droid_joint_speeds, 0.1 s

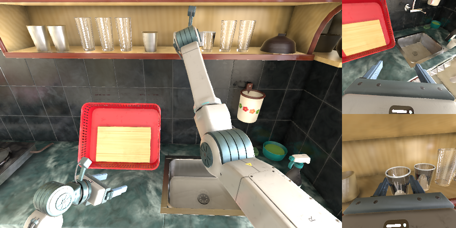R joints 82 -18 46 147 46 22, 954 -47 880, 99 -9 -7, -9 -100 1, 57. L joints 7 18 125 37 -76 167, 573 227 434, 71 -40 -57, -50 -87 0, 92. Torso joints 940. Head 2 29. Camera 147 5 960, 87 3 -49, 3 -100 0

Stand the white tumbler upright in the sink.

[0.31, 0.06, -0.73, -0.16, -0.36, 0.35, 0.51, 0.00, 0.01, 0.00, 0.01, 0.01, 0.00, 0.17, 0.000, 0.00, 0.00]
